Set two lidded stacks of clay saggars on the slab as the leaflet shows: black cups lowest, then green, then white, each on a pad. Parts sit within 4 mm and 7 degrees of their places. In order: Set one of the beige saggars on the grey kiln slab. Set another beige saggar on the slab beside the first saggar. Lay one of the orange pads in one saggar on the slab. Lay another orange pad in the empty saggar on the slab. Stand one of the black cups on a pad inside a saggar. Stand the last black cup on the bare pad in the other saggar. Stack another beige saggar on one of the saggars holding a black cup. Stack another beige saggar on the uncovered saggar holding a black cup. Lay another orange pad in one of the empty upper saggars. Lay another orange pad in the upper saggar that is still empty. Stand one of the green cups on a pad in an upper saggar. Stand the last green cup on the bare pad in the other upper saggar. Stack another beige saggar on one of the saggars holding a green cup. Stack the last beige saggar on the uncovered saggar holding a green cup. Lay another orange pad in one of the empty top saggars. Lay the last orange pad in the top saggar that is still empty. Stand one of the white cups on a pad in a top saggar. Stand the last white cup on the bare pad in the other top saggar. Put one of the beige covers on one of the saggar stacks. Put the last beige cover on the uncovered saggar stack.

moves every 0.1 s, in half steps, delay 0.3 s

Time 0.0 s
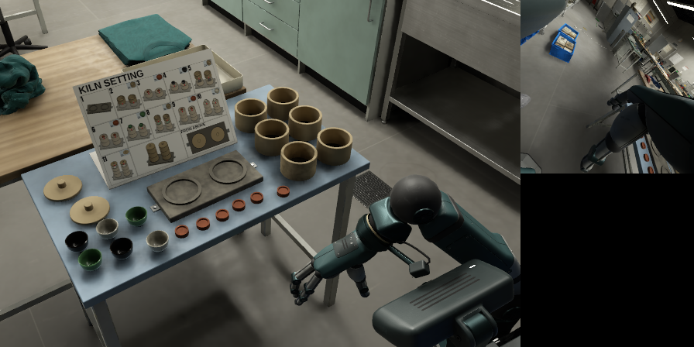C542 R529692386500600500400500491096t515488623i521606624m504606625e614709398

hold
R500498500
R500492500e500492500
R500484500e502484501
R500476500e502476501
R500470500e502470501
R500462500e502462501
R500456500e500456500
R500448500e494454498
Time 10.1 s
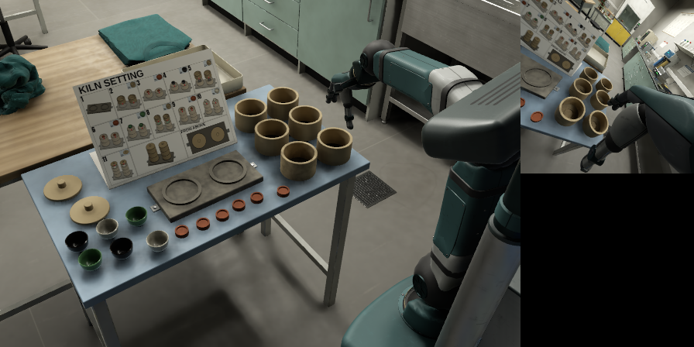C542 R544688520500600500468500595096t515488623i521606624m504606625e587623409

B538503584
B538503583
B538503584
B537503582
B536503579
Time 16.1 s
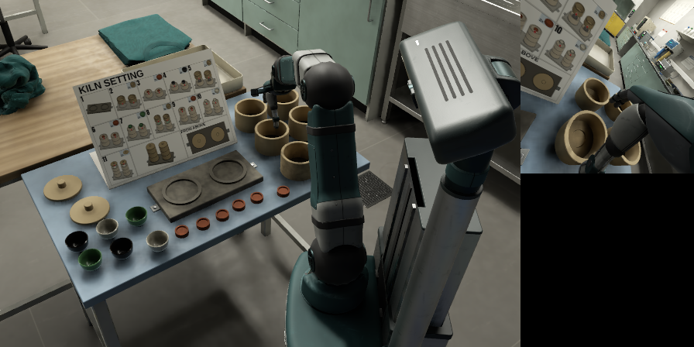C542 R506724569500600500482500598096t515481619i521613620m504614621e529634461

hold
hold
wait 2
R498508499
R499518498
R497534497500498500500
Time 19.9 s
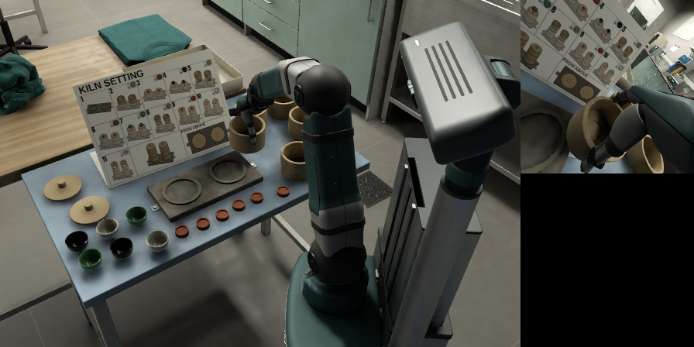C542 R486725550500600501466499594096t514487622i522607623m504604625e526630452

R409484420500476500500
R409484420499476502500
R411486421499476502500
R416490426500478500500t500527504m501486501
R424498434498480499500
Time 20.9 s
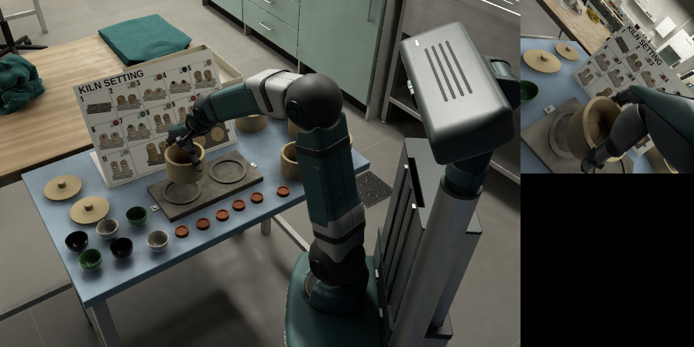C542 R447722515501600500433500574096t514487622i522607623m504604625e521627438

R499516498
R499506498
hold
R500498500
hold
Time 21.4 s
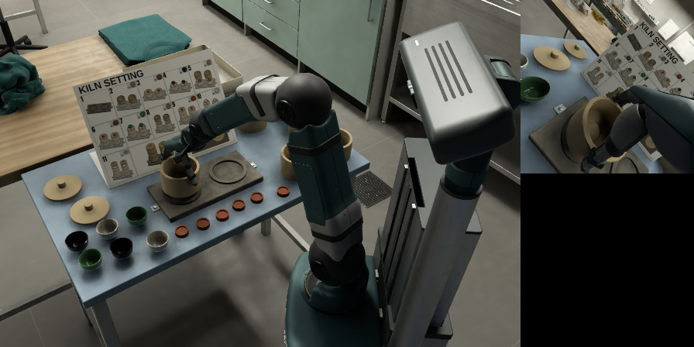C542 R444731512500600500431500572096t514487622i522607623m504604626e517628441

Rt500526504
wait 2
R500502500
R500508500500498500500
R500514500
R500514500
R500512500500500500500
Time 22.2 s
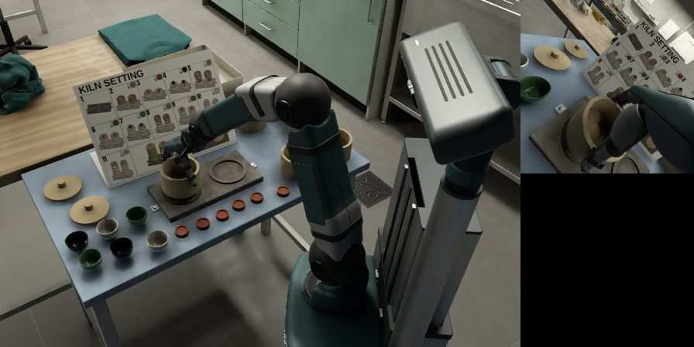C542 R443732512500600500431500572096t514487622i522607623m504604626e516629442

R500508500t500518503i498483504m501489500
R500506500t500506502i499494502m500496501
Rt500499500i500501500m500501500
R502504501t500497499i500503498m500503499
Rt500498499i500504497m500505498
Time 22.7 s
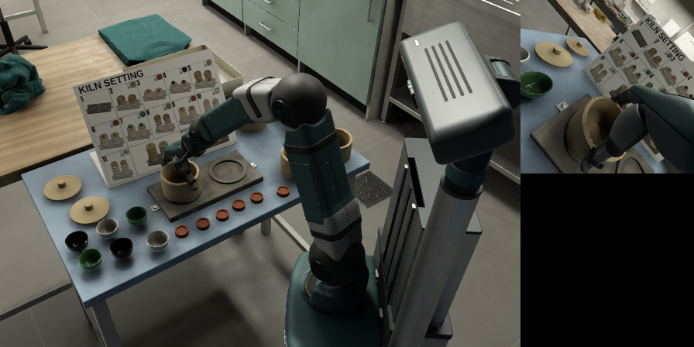C542 R443735512500600500431500572096t515487622i522607623m504604625e515629443

Rt500494497i499508495m500508496
Rt500496497i499507495m500505498
Ri500504498m500505498
Rt500501500i500497502m500502499
R500498500i500496503
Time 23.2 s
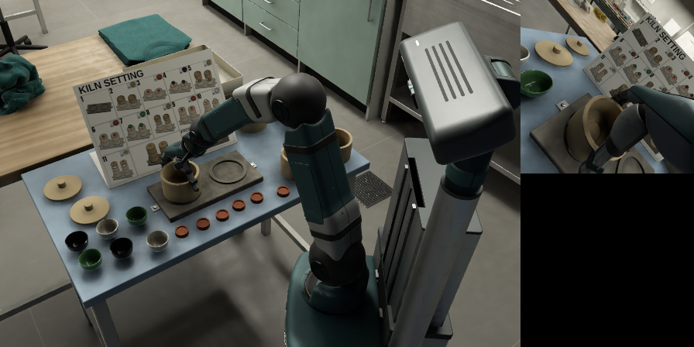C542 R443736512500600500431500572096t515482620i522613620m504609624e515630444

R500490500
R500478500t500501500i500498501
R500456500
R502438501
R514428504500502500500
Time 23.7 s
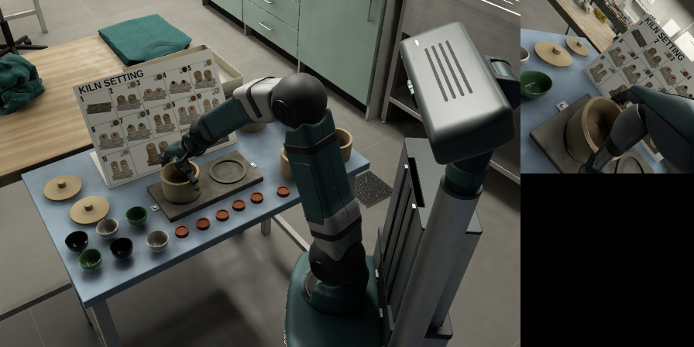C542 R443735512500600500431500572096t515480619i521613620m504613621e515629443

R528430510500506500500
R553446518500512500500
R576468526500516500500
R595486533500520500500
R604496538500524500500
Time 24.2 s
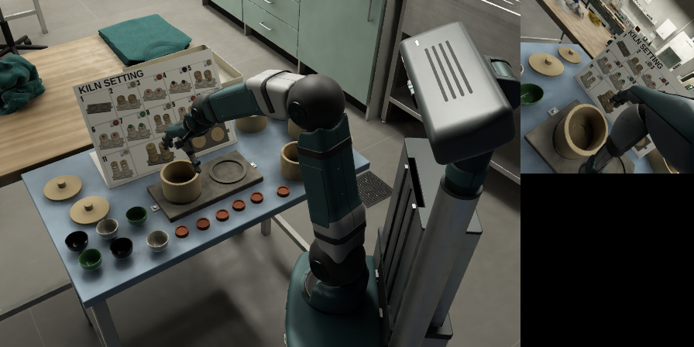C542 R447719513500600500433500574096t515481619i521613620m504613621e522626437

R610500539500526500500
R613500540501526498500
R613500540499526498500
R615500541499528498500
R615502541500528500500
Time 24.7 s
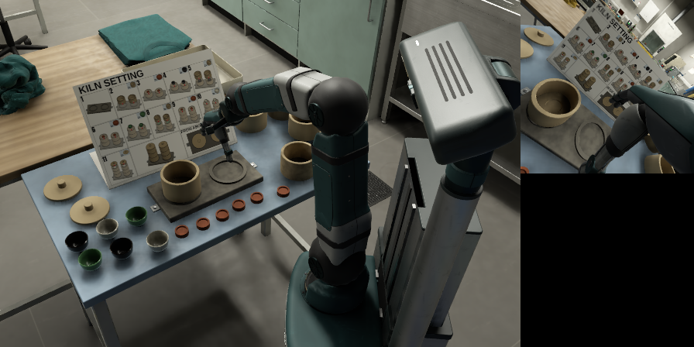C542 R469716521499600500447499585096t515481619i521613620m504613621e530624431

R616500539501528498500
R616500539501528498500
R615500541501528498500
R608506539501526498500
R599512534501522498500
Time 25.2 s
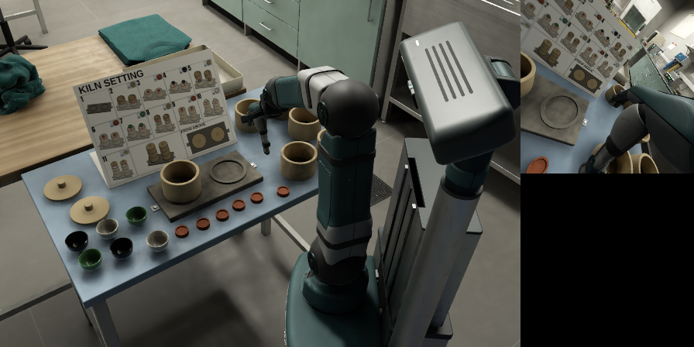C542 R500716531500600500472500596096t515481619i521613620m504613621e534624429

R578530525501518498500
R558544517501512498500
R534548511501508498500
R517544505
R508532502
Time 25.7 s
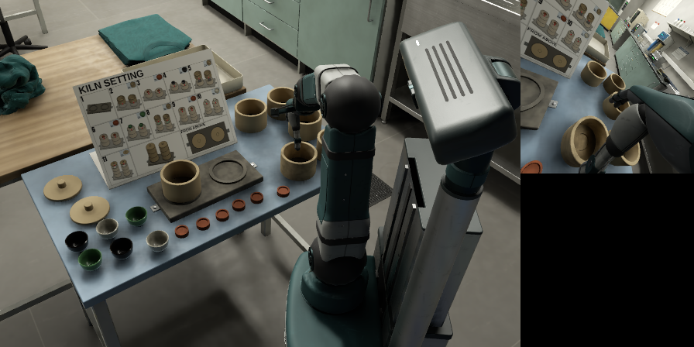C542 R522720539500600500491500600096t515481619i521613620m504613621e535624433

R502520501
R500510500
R500504500500500500500
hold
hold
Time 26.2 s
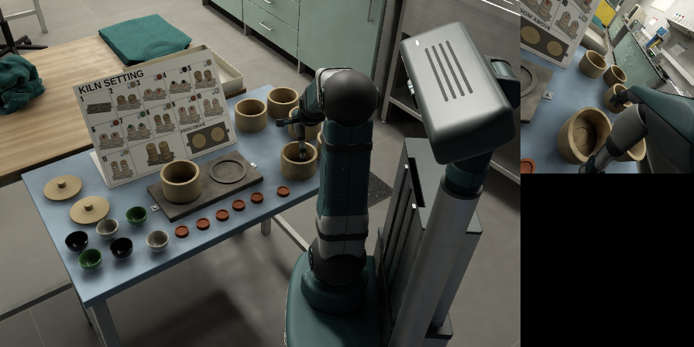C542 R525728540500600500493500600096t515481619i521613620m504613621e536625439

hold
R500508500
R500518500
R500534500
R501546498
R500548500
R500540500
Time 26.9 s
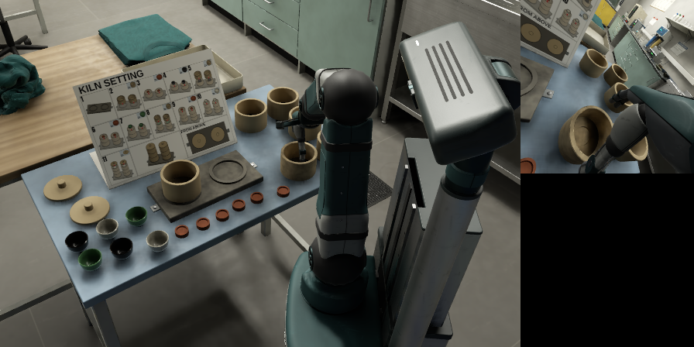C542 R526730540500600500493500600096t515481619i521613620m504613621e536626441

R500528500
R500518500t500505503i500494504m500494504
R500508500t500511505i500488505m500488504
R500504500t500511505i500487505m500487503
Rt501499499i500499500m500488501
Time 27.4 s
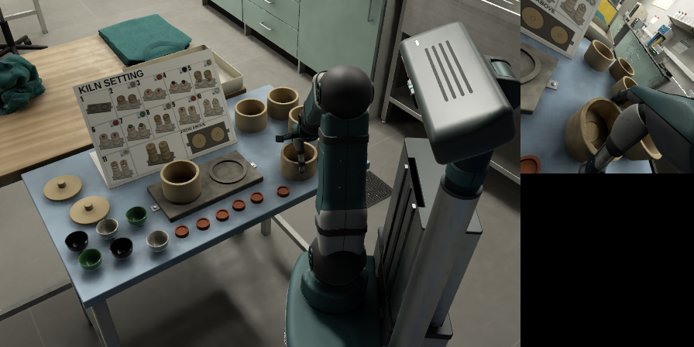C542 R526741540500600500493500600096t515481619i521613620m504613621e535628447

Rm500488500
Rt501514504i499493502m500498500
Rt500526506i499485504m500496501
Rt500536506i499480505m501493501
Rt500532505m501490501
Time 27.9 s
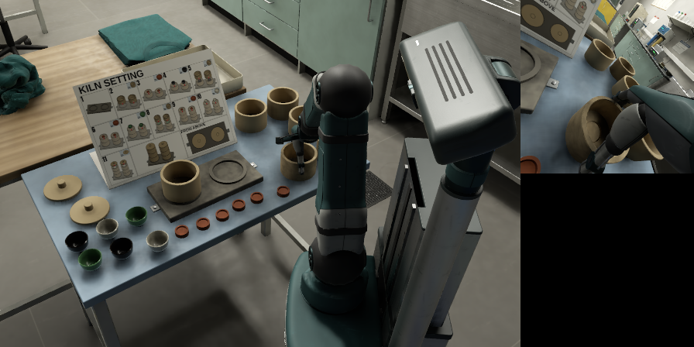C542 R526742540500600500493500600096t515482620i522610622m504600625e535628448

Rm501488501
Rt499528504i499480505
hold
R500500500
R500496500
R500490500
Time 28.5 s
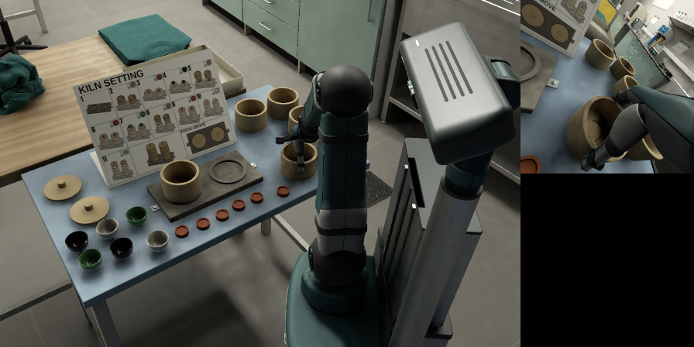C542 R526742540500600500493500600096t515488622i522609622m504603625e535628448

R498478499
R494458498
R486444498502498501500
R466436495502492501500
R444440493500486500500
R420454489500482500500t500528504i497478505
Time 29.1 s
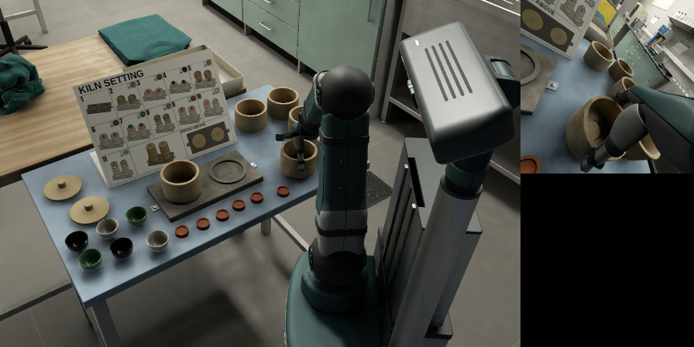C542 R525738540500600500493500600096t515488623i523609622m504603625e535627445

R404468487500478500500
R394478485500476500500
R390478485500476500500
R392480486500476500500
R396480487500478500500
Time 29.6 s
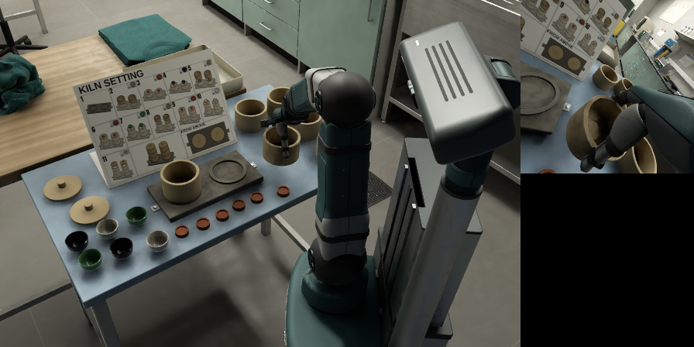C542 R510725538500600500480500598096t515488622i522609622m504603625e533625437

R405488485499480502500
R417500486499484502500
R437520489499488502500
R454536494502490501500
R472542495
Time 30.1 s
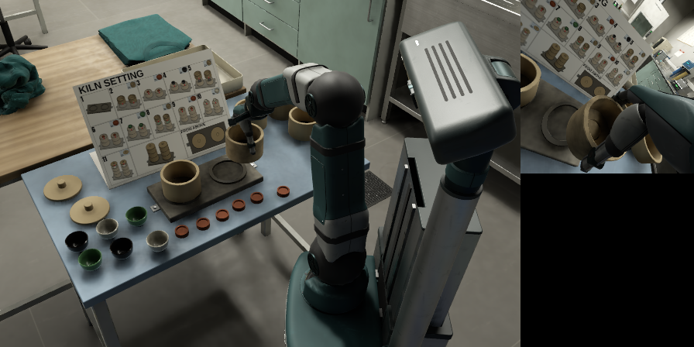C542 R485721535501600500461500592096t515488622i521609622m504603625e529626438

R486536496
R495524497
R499514498500500500500t499527504i499478506
R500506500
R500500500i499477506
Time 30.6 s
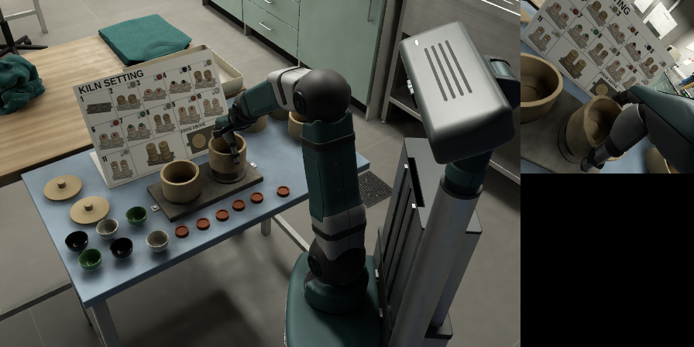C542 R475729533500600500454500589096t515488623i521609622m504603625e525628444

hold
hold
hold
R500504500
R500510500
R500516500
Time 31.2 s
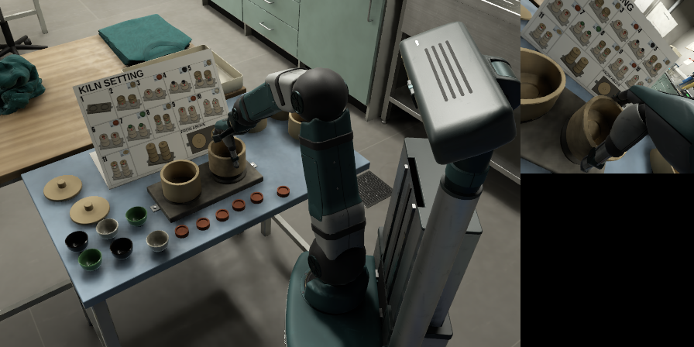C542 R474732533500600500454500589096t515488623i522610622m504603625e524628445

R502518501
R502516501
R500512500t499519504i498481505m501489501
R500506500t500506501i499494502m500496500
R500506500t500499500i500501499m500501500
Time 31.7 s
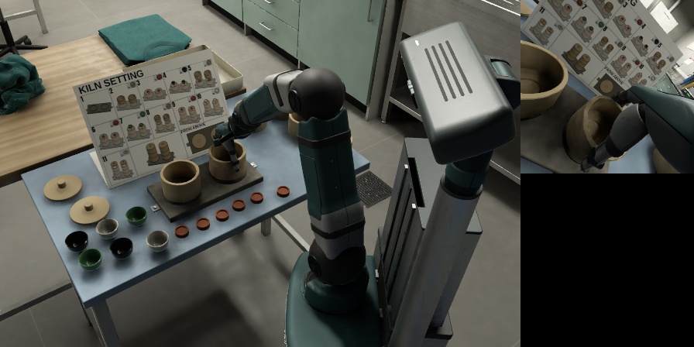C542 R474736533500600500454500589096t515488623i522610622m504603625e523629447

Rt500498500i500504498m500504500
Rt500496499i500505497m500505499
Rt500494496i499506495m500508496
Rt500496497m500505497
Ri499502498m500504497
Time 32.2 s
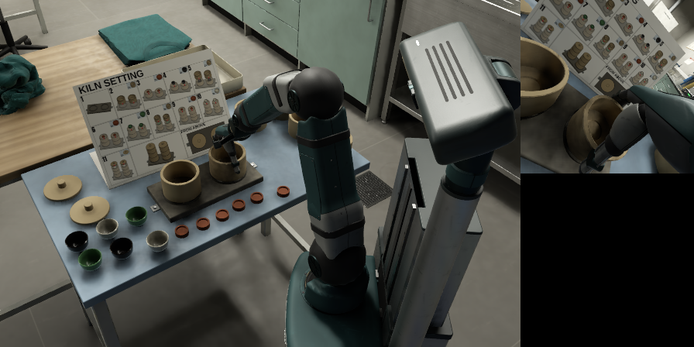C542 R474737533500600500454500589096t515482621i523613620m504606625e523629448

Rt500501500i499497502m500502499
Ri499495504
R500492500t500503501
R500480500
R500462500
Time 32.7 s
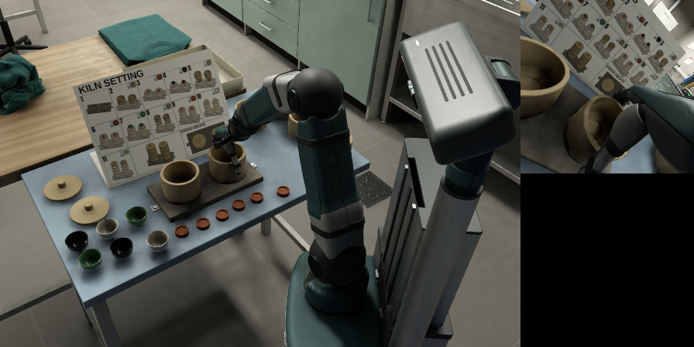C542 R474737533500600500454500589096t515478618i522617617m504613622e522629448

R501450498
R501450498
R500458500
R499472502
R500482500
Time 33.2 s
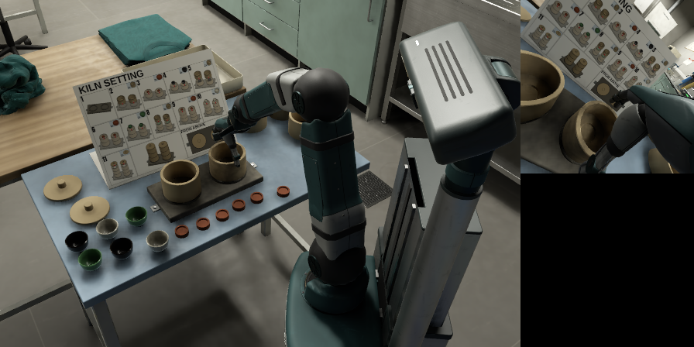C542 R474729533500600501454499589096t515481619i521613620m504613622e524628445

R500492500
hold
hold
R500500500
Rt500501501i499499501m500493501
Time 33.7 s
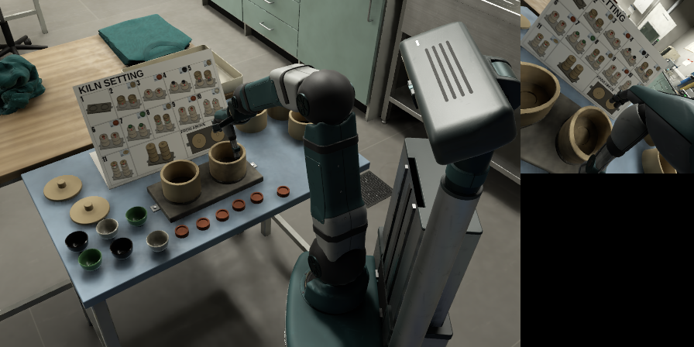C542 R474723533500600500454500589096t515481619i521613620m504613622e526627441

Rt500503502i497497502m500469498
Rt501506504i496494503m501439477
Ri495493503m502441462
Rt500505503i497495502m503463457
Rm502487476
hold
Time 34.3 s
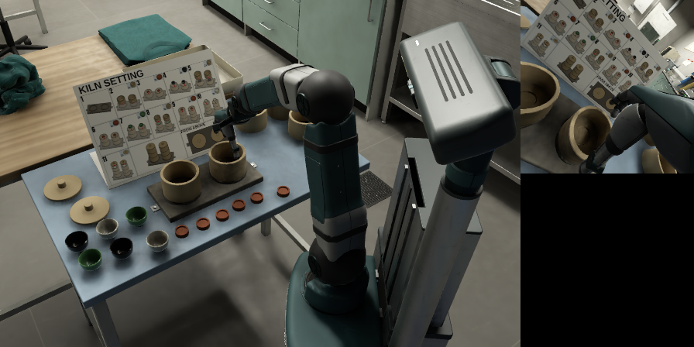C542 R474723533500600500454500589096t515483621i518611622m503582619e526627441

Rm500498495
R500498500t500506502i500494502m500499495
R500492500t500512502i500488502
R499480498498500499500t500512501
R497466489t500511500i500489500
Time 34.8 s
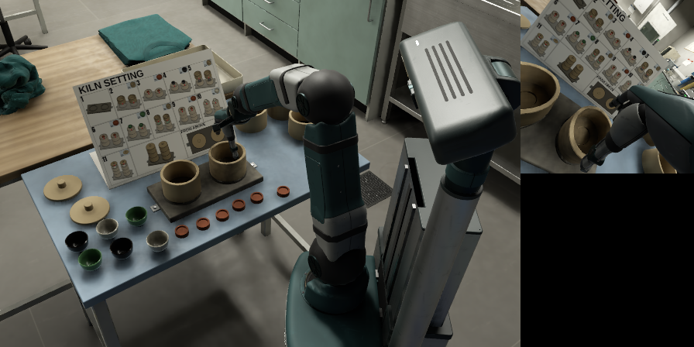C542 R474723533500600500454500589072t515488623i515606624m506544579e526627441

R493456480500498500500t500509499i500491499
R488464460500494500500t500510500i500490500
R482482442500490500500t500512500i500489500
R475504421500486500500t500502500i500497500
R471518407500482500500t500507500i500493500m500500499
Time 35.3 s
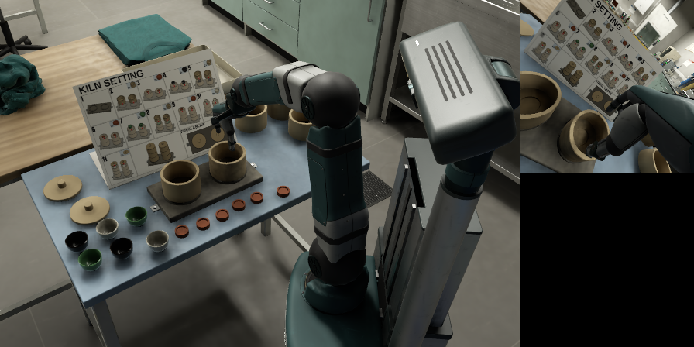C542 R474717531500600500453500588048t515503625i516590626m506543574e528626438

R466524400500480500500t500502500m500501500
R465526398498478499500
R465528398498478499500t500503500i500497500
R466530400498478499500t500504500
R469540413500480500500t500506499i500492499m500499499
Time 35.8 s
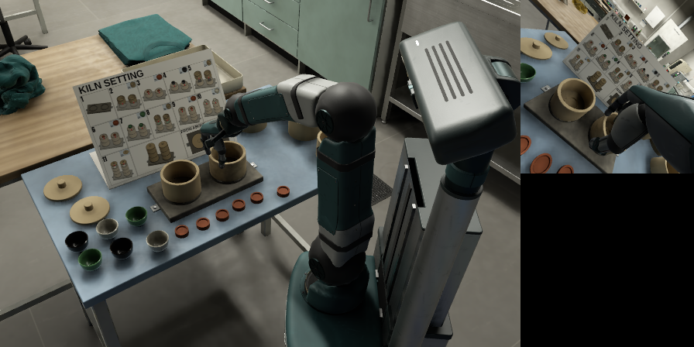C542 R467719509500600501440500580032t515514625i516578626m506544574e533624426

R475554431499484502500t501516497i501483496m500500497
R481562454498490499500t500501500i500501500m500499500
R488560474498494499500m500500501
R493552488
R497542495i499504500
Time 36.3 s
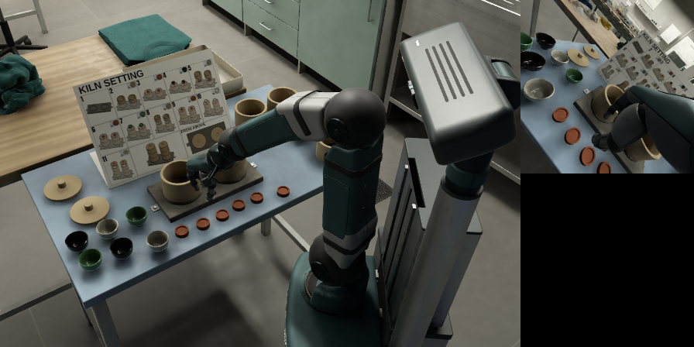C542 R461729488500600500428500569016t516524623i516566624m506544573e536623422

R499528498
R500518500t500499500
R500508500
hold
R500500500
